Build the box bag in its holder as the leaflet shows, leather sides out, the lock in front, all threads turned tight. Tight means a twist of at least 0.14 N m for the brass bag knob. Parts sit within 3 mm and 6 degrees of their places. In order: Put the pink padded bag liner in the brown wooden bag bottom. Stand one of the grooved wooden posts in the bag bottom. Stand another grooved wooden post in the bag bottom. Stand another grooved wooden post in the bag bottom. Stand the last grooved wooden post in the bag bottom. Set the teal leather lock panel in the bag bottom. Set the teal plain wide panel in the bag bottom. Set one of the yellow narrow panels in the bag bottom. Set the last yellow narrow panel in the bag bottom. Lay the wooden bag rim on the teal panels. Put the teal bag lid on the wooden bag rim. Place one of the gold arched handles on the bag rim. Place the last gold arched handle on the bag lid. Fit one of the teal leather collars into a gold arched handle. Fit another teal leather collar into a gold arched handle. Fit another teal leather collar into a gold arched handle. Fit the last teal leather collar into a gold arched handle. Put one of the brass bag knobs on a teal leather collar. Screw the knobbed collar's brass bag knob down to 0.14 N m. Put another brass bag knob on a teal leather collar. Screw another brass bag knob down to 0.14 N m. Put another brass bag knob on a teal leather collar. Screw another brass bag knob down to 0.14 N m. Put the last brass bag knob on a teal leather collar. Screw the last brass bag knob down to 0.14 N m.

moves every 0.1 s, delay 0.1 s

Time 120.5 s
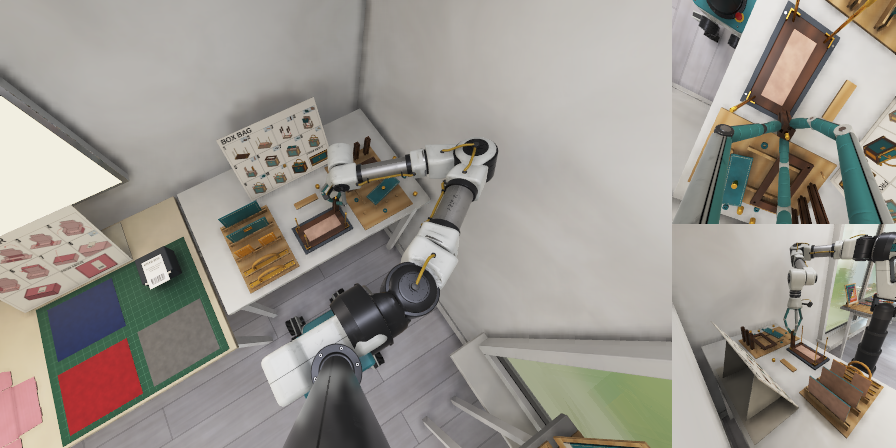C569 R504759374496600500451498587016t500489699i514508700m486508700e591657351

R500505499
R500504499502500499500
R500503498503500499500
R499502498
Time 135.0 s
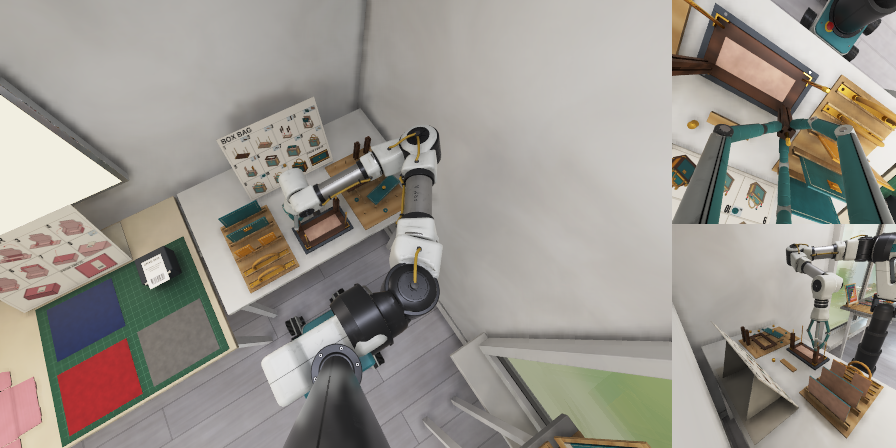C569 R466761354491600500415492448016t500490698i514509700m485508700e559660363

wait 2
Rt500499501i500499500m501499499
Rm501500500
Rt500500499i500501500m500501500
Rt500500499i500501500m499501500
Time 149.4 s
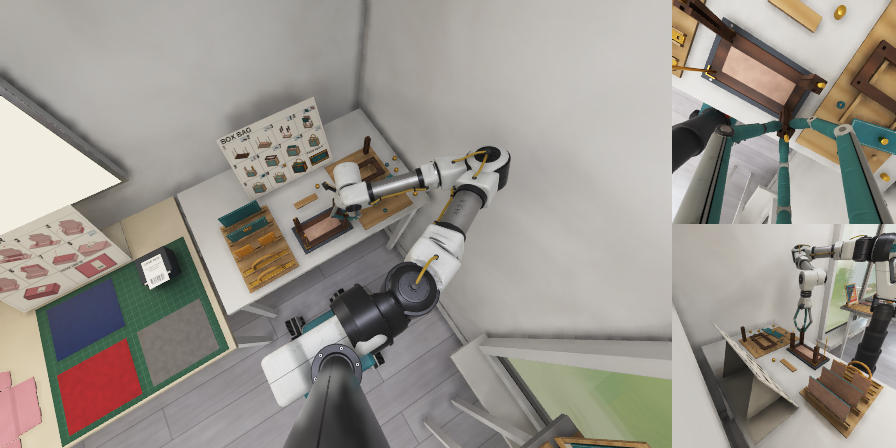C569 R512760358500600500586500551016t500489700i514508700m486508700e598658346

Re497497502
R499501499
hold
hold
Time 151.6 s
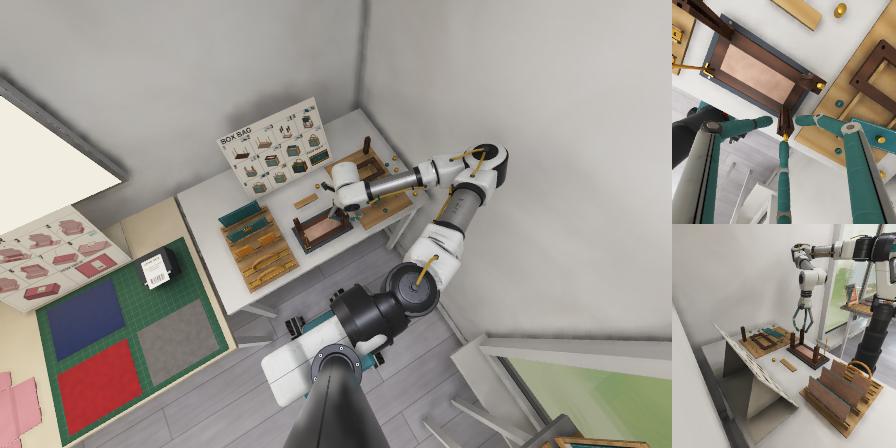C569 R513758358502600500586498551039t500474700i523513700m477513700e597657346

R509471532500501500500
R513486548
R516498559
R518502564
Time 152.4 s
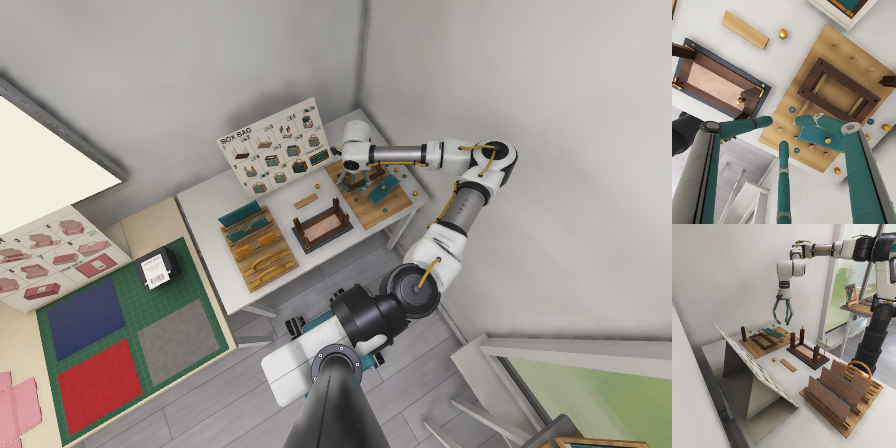C569 R521749388502600499586499551040t500474700i523513700m477513700e597652346

R518502564
R518501564
R518501564
R518501564
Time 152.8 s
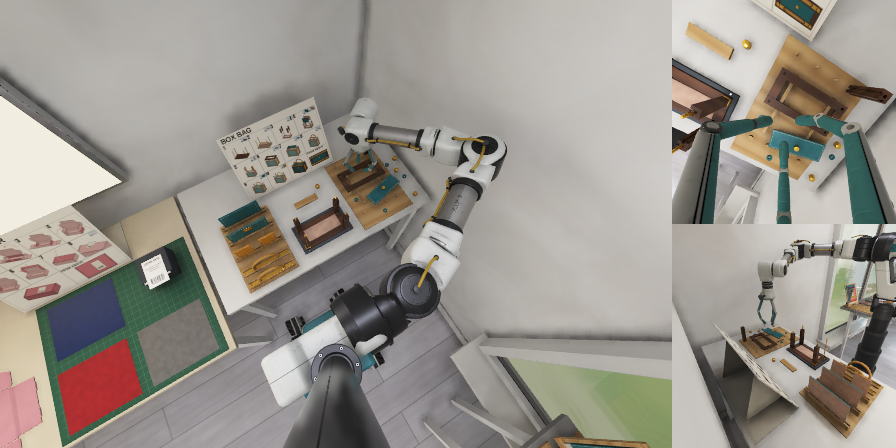C569 R527750410501600499586500551040t500474700i523513700m477513700e591653350

R518501563e463503519
R517501563502500501500
R516501558
R515501552
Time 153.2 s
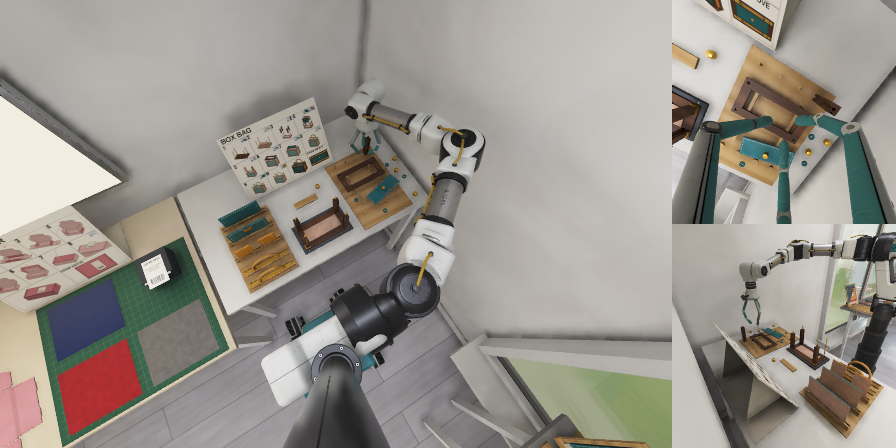C569 R533751432501600499586500551040t500474700i523513700m477513700e580654356

R512500542
R509499531
R505498518
hold
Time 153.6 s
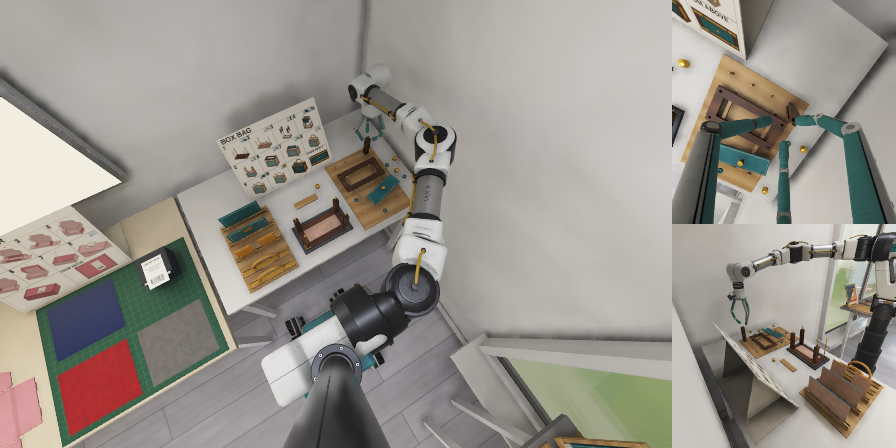C569 R538752447500600499586501551040t500474700i523513700m477513700e565657361

R501498500
hold
hold
hold
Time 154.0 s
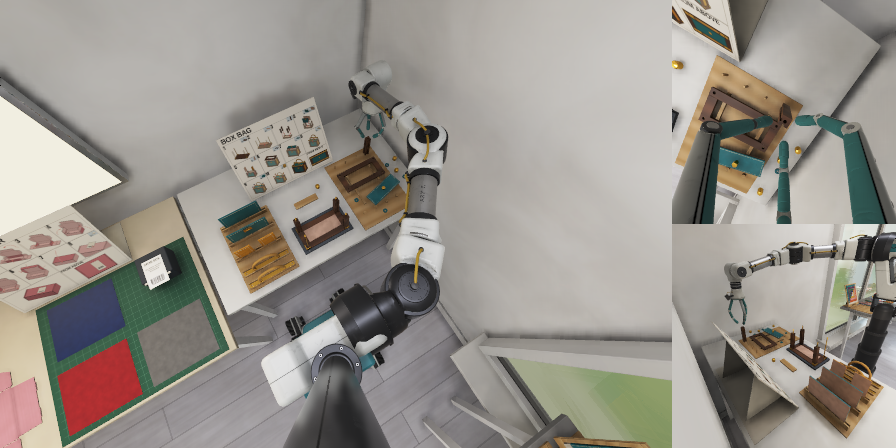C569 R539752450500600500586500551040t500474700i523513700m477513700e563658362

R499498498500501500500
R500498497
hold
R500498496
hold
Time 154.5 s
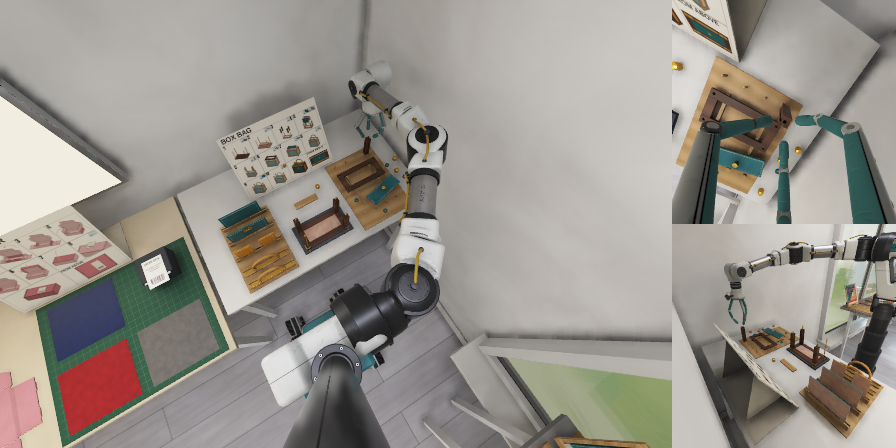C569 R539752450500600500587500550040t500474700i523513700m477513700e563658362

hold
hold
R499506497
R498515497
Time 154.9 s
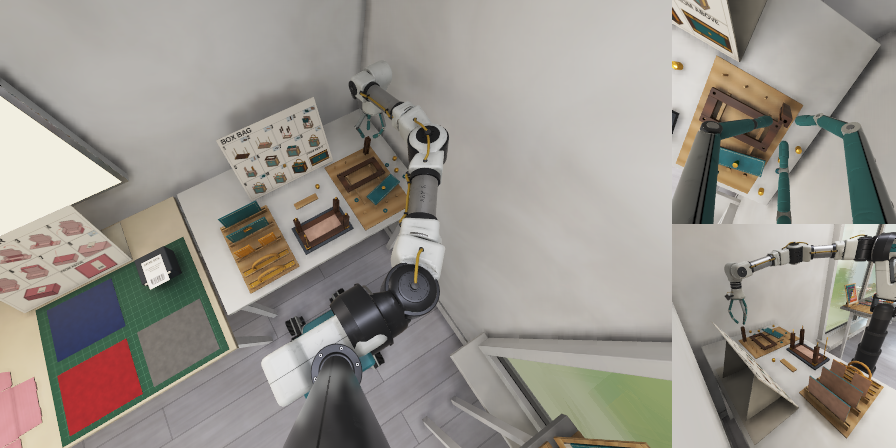C569 R539752450500600500587500550040t500474700i523513700m477513700e563658362

R498522497
R499524498
R500520498
R500515497
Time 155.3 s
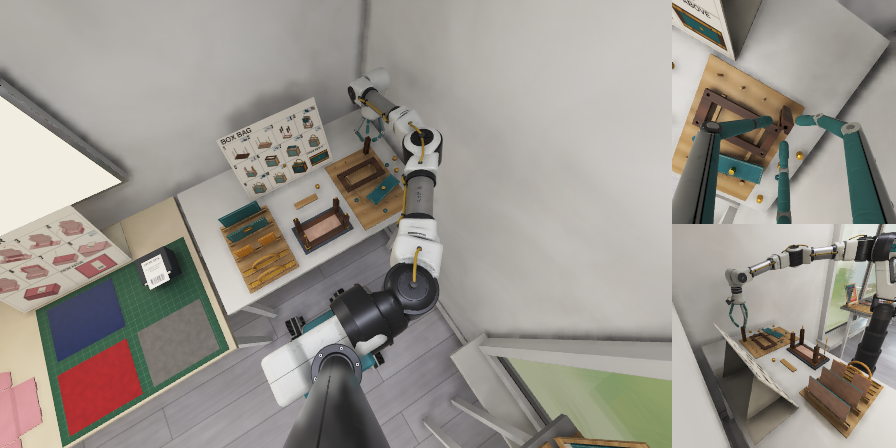C569 R538760450500600500587500550040t500474700i523513700m477513700e560662362

R500508497
hold
hold
hold
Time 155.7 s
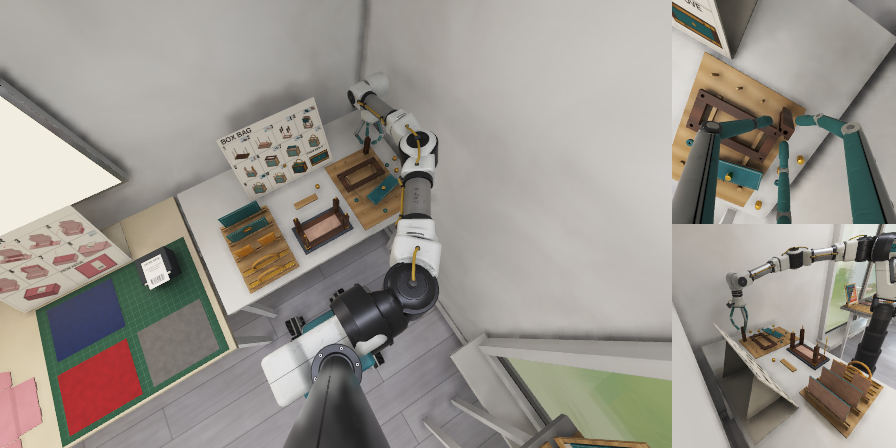C569 R538763450500600500587500550040t500474700i523513700m477513700e559665362

hold
Rt500509500i491495499m510495499
hold
Rt500510500i493496500
Rt500508500i497498500m503498500
Ri495498500m504498500
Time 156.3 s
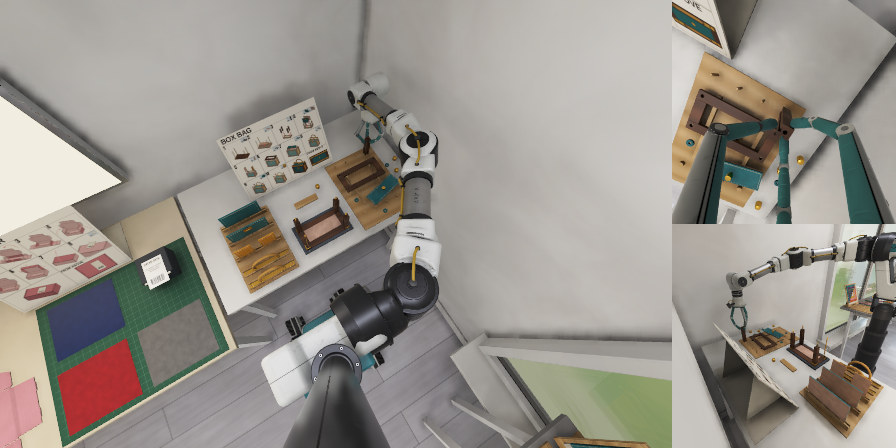C569 R538763450500600500587500550022t500484700i516509700m485509700e559665362

Ri494497499m506497499
Rt500504499i492496499m507496499
Rt500505498i491496497m508496497
Rt500507497i490496496m509496496
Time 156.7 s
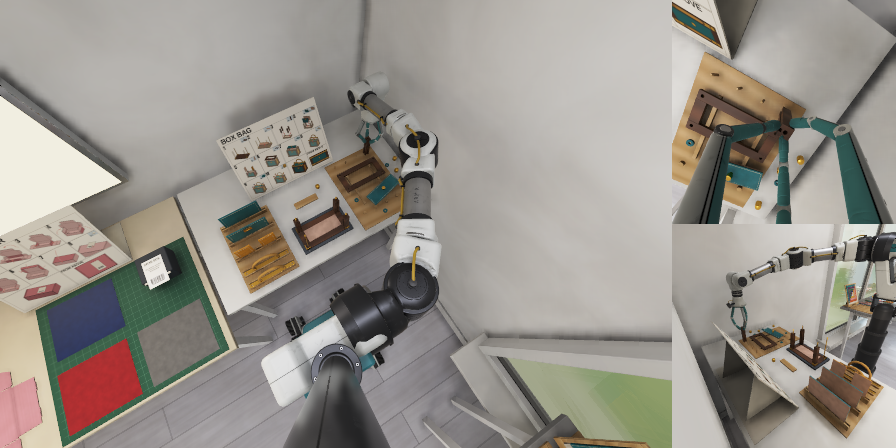C569 R539763450500600500587500550017t500488700i515508701m485508701e559665362

Rt500507497m510496496
hold
hold
R499486497e498493500
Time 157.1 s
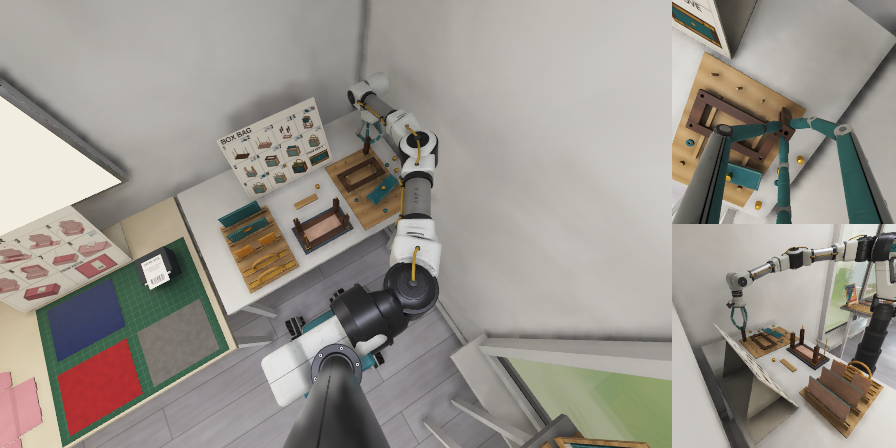C569 R539763450500600500587500550016t500490699i514508700m486508700e559665362

R499474496501498500500
R499466495501492500500
R498468492500485500500
R493478485500480500500
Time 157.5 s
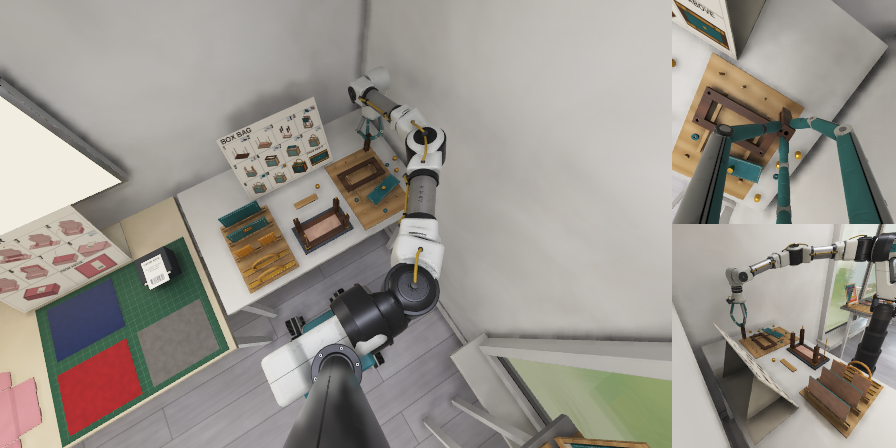C569 R538756449500600501584500554016t500490699i514508700m486508700e562660362

R488488478500477500500
R485490471500475500500
R484488467500475500500
R482484466500475500500
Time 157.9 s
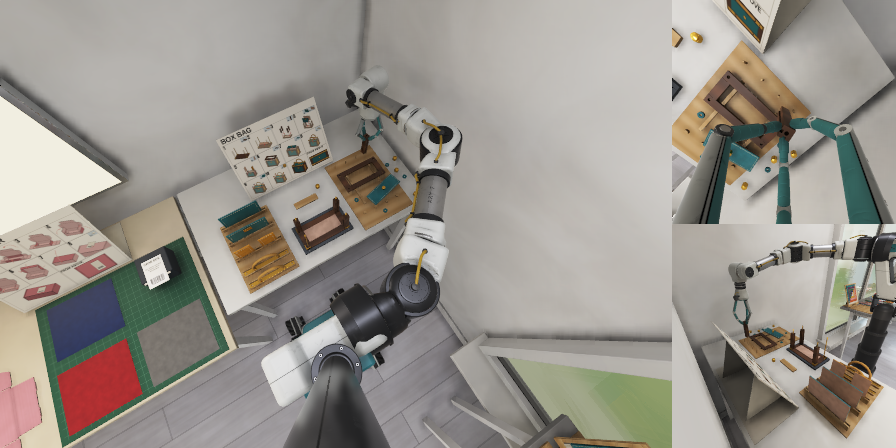C569 R535752443500600501567499574016t500490699i514508700m486508700e570656360

R481484465499475500500e520490492
R482484466499475500500e517489493
R482484466499475500500
R482483466499475500500
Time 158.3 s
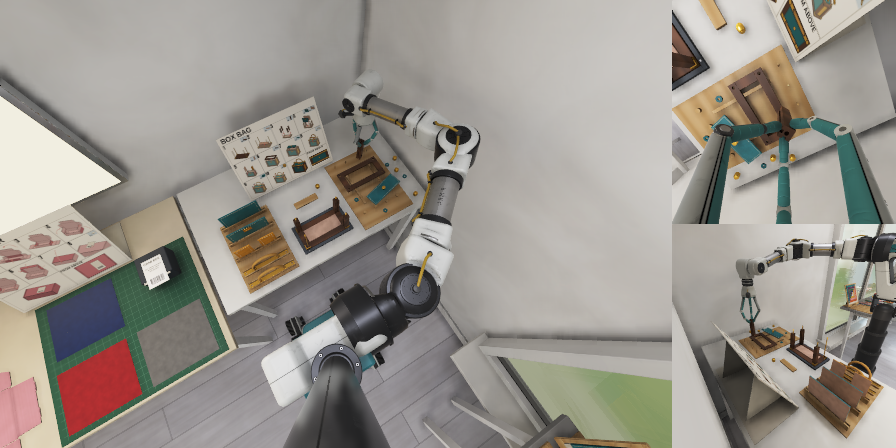C569 R529746432500600501543499590016t500490699i514508700m486508700e578652357

R482484466500475500500
R482483466500475500500
R483484466500475500500
R482483466499475500500
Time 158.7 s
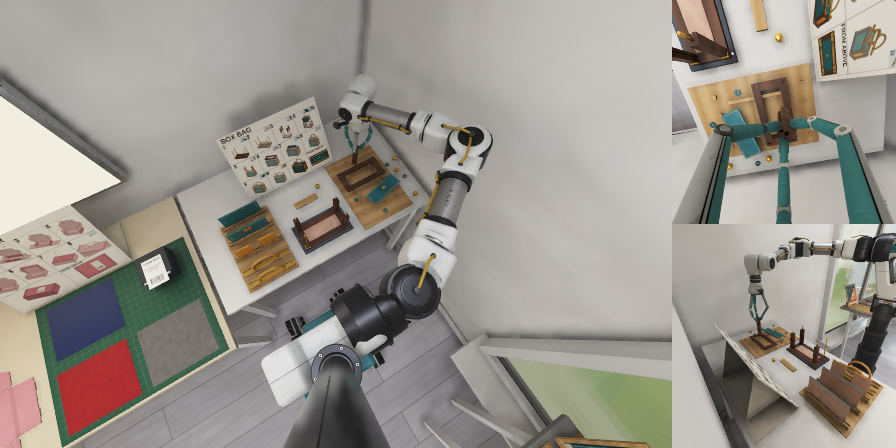C569 R523741422500600501515499599016t500490699i514508700m486508700e584650354

R482484467499475500500
R482484466499475500500
R482484466500475500500
R482483466500475500500e505494497
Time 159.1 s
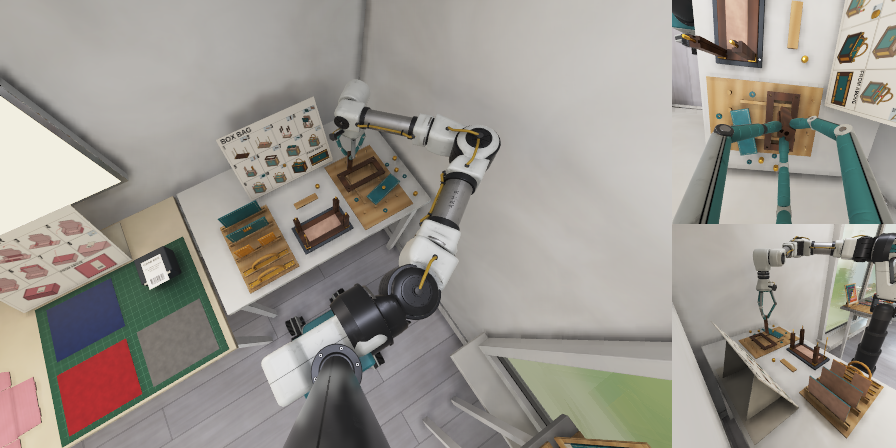C569 R517737411500600501486499599016t500490699i514508700m486508700e587649352

R483483467500475500500e503493498
R482483467499475500500
R482485466499475500500
R482484466499475500500
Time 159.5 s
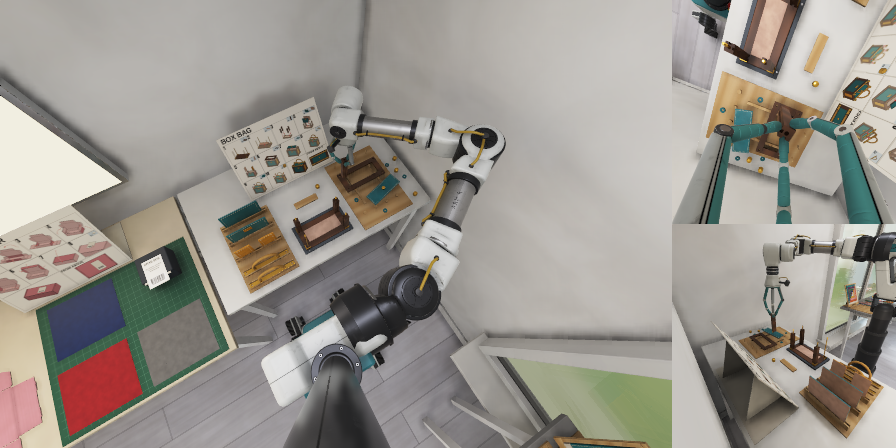C569 R511732400500600501459499591016t500490699i514508700m486508700e589647352

R482484466500475500500
R482484467500475500500
R482484466500475500500
R482484466499476500500
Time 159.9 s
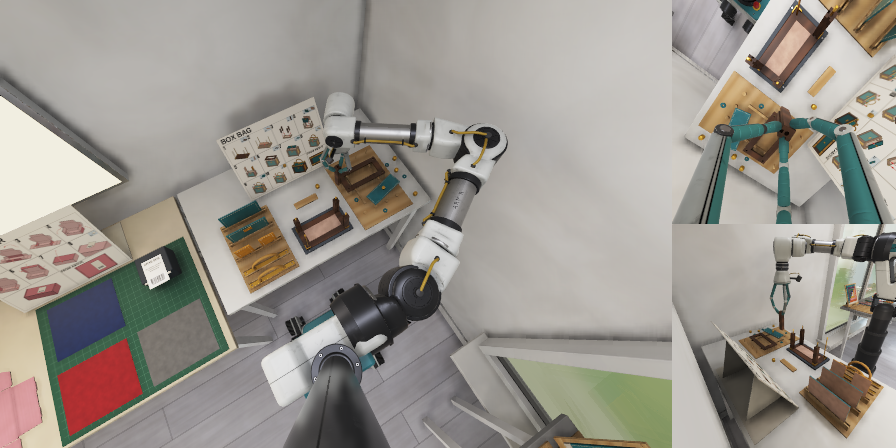C569 R505727390500600501434499575016t500490699i514508700m486508700e589646351

R482485466499475500500
R481488466499475500500e496494502
R481492465500475500500e496494502
R481495464500475500500e494496503
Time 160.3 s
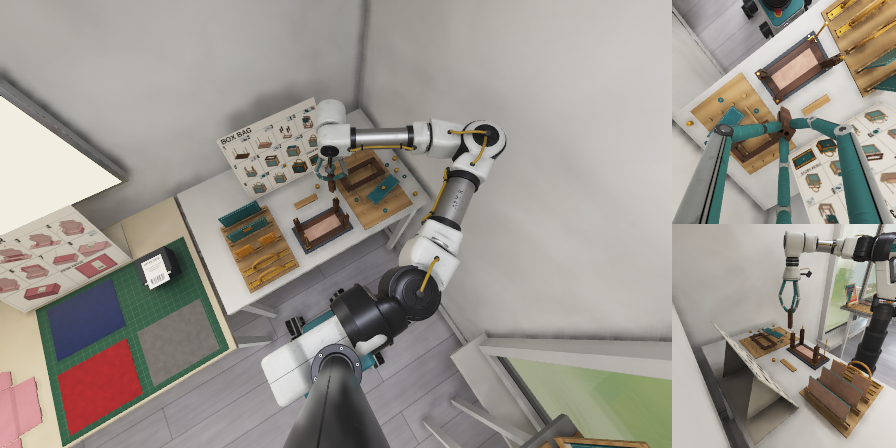C569 R499723379499600500415499553016t500490699i514508700m486508700e587644352

R481498463500475500500e491497504
R481499464499475500500
R481499464499475500500
R480499464499475500500
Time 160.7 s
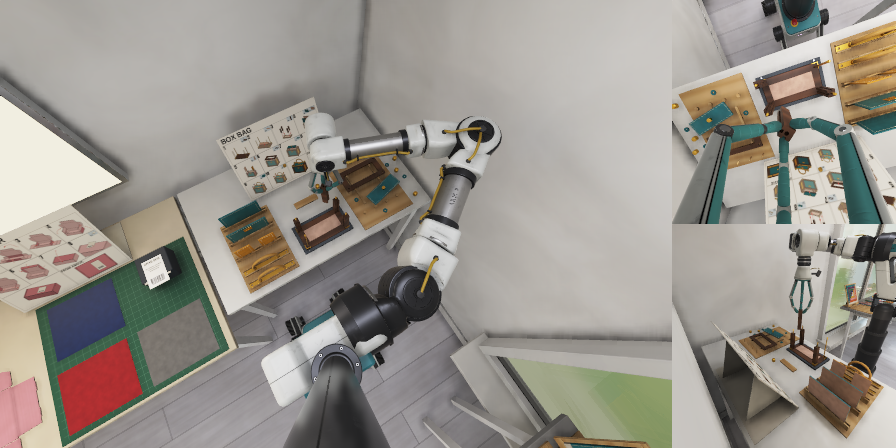C569 R493722367500600500404500527016t500490699i514508700m486508700e584642354

R480499464500475500500
R480499464500475501500
R481499464500475501500
R481500464500475500500
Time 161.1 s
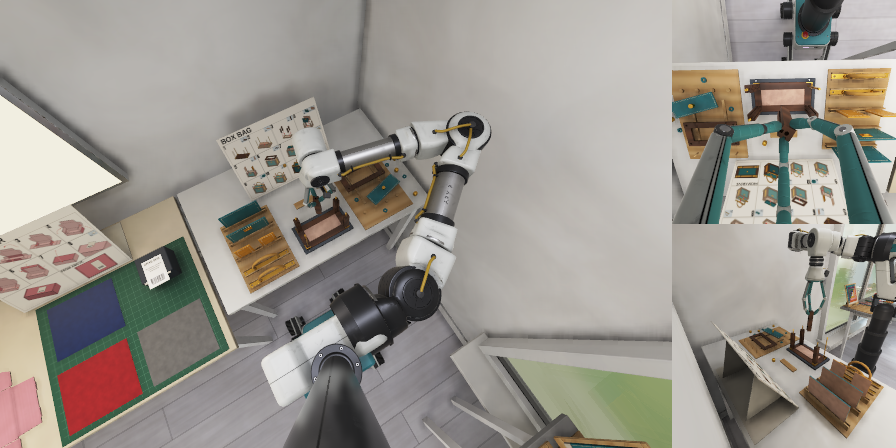C569 R487722356499600500400499498016t500490699i514508700m486508700e579642357

R481500464500475500500e480496507
R480501464500475500500
R481501465500476500500
R483503467499478500500
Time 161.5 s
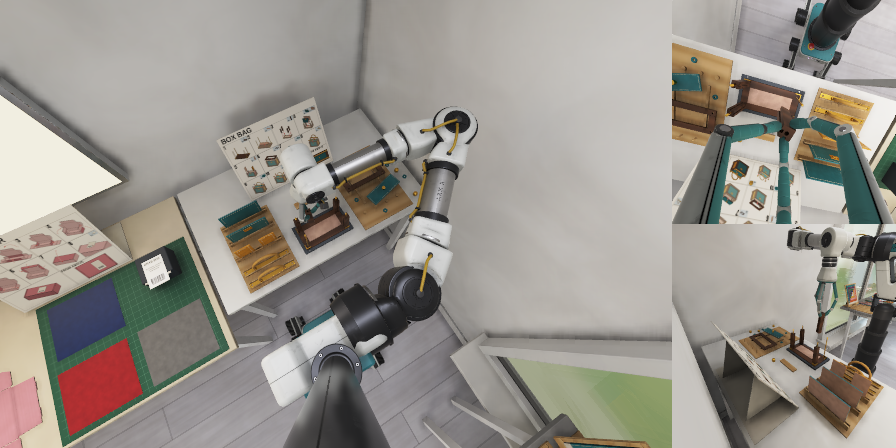C569 R480723345499600500405499469016t500490699i514508700m486508700e571641359

R486503472499481500500
R490502481499487501500
hold
hold
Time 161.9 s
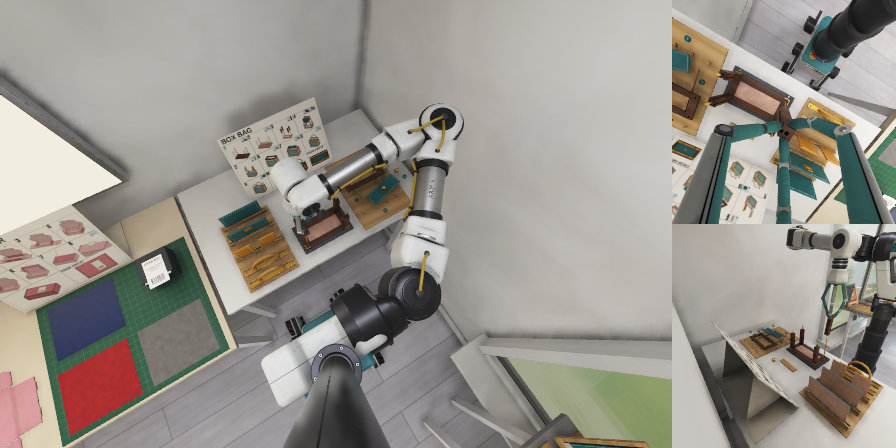C569 R476724336499600499413499451016t500490699i514508700m486508700e564641362

R500499498
hold
hold
R500499498501500499500
R500499498501500500500
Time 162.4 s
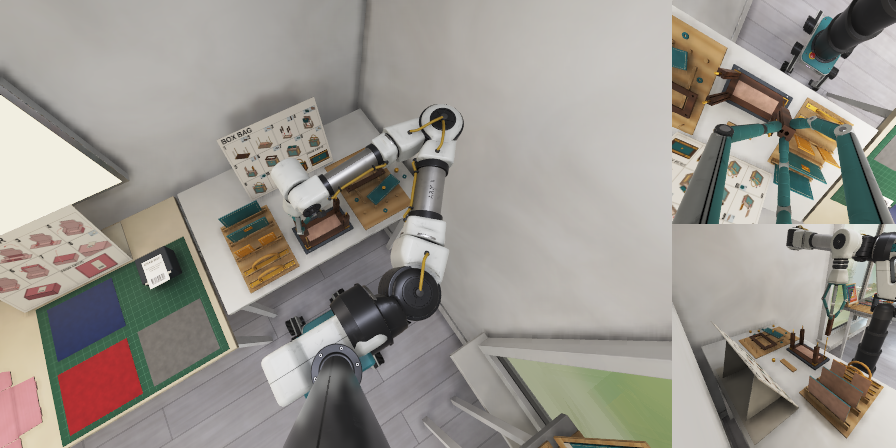C569 R476724336499600499413498450016t500490699i514508700m486508700e564641362

R500500499500500502500
R500502501498499504500
R500504501
R500506500
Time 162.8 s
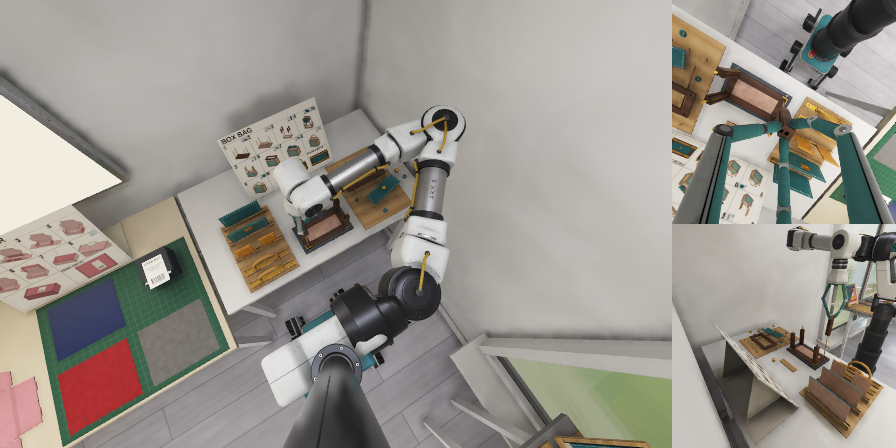C569 R476725336497600498414496449016t500490699i514508700m486508700e565642362

R499506499
R499506498
R499506498
R500507498
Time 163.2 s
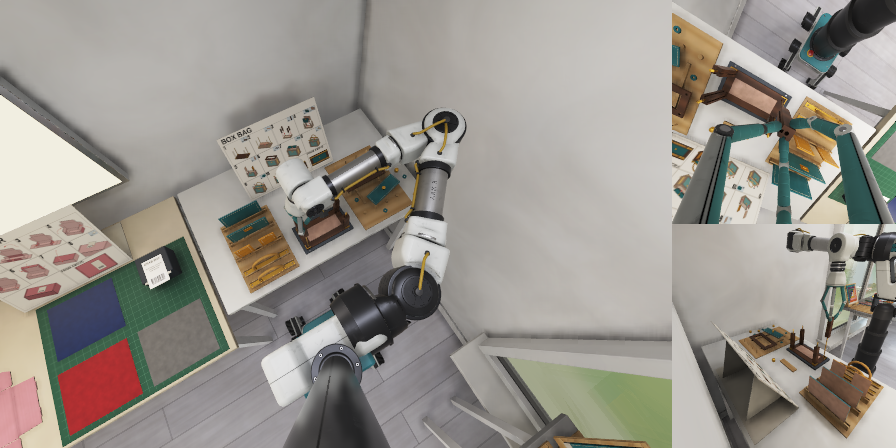C569 R476727337496600497414495449016t500490699i514508700m486508700e566644361

R500507498
R500506498
hold
hold
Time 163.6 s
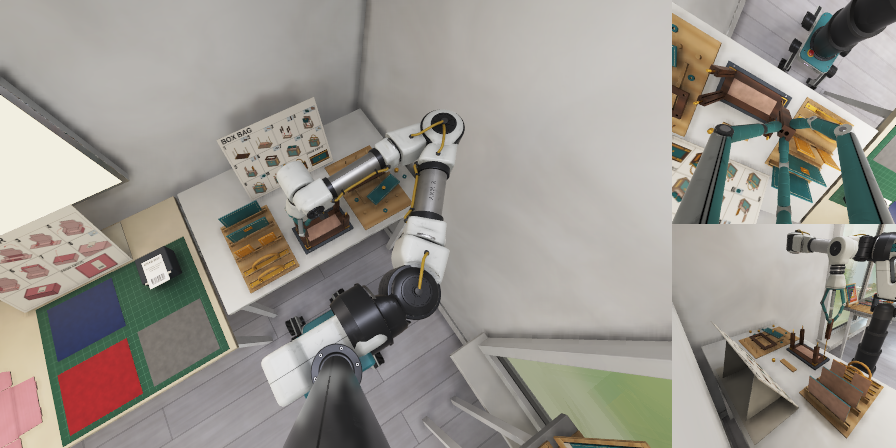C569 R476730336496600497414495449016t500490699i514508700m486508700e566645361

hold
hold
hold
R499499499
R499500500
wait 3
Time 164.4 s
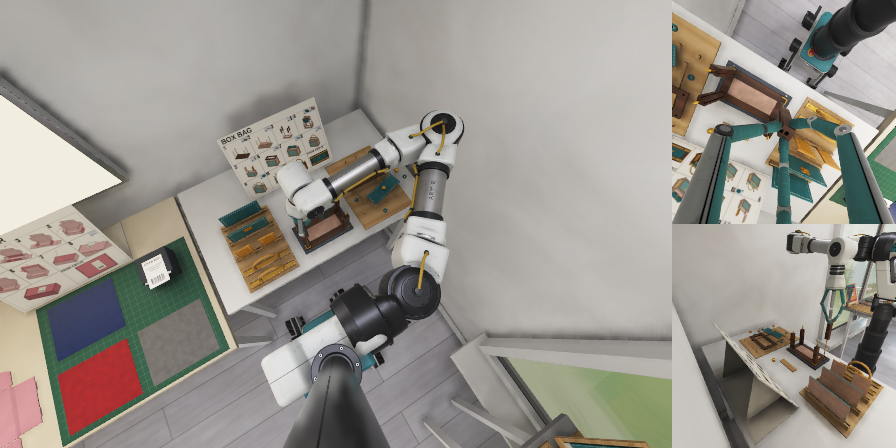C569 R476730337496600497414495449016t500490699i514508700m486508700e566646362

R500509499
R500520499e502508500
R500531498
R499535498
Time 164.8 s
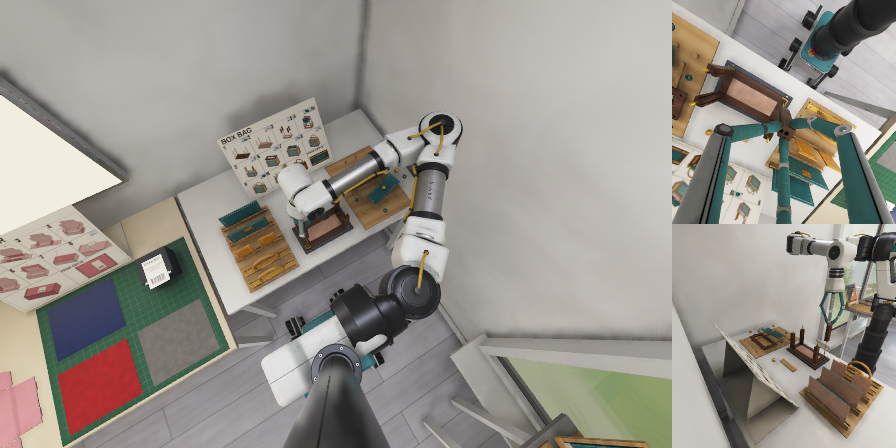C569 R476734337496600497414495449016t500490699i514508700m486508700e566647362

R499536498501500500500
R500537498
R500537499
R500536499
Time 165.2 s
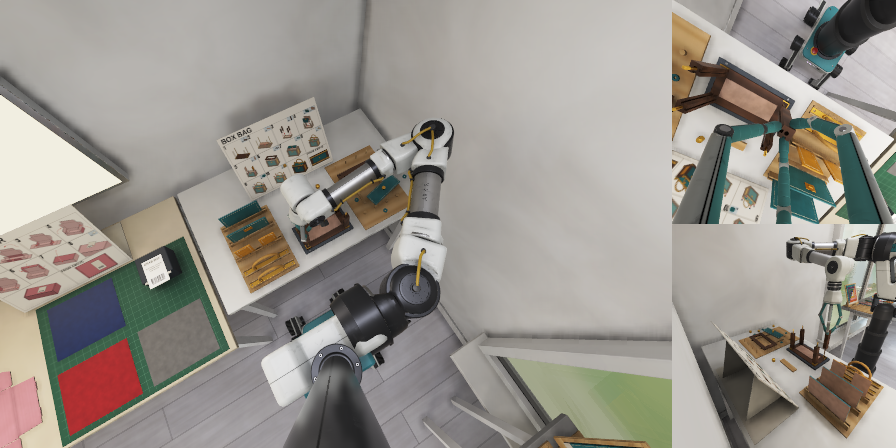C569 R476746337496600498414496449016t500490699i514508700m486508700e564653362

R500533499
R500527498501500500500
R500518498
hold
